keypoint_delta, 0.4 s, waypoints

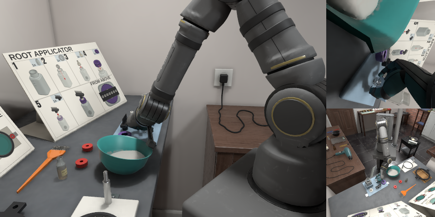R -63 335 687, 31 67 67, -91 0 41, 22, tips 13 16 104, 13 63 105, 5 37 63. Base. Camera 357, 0 36 93, 100 0 0

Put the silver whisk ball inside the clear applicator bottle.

R500501500493498503507498498t500505500i500495500m500500500 B500500500
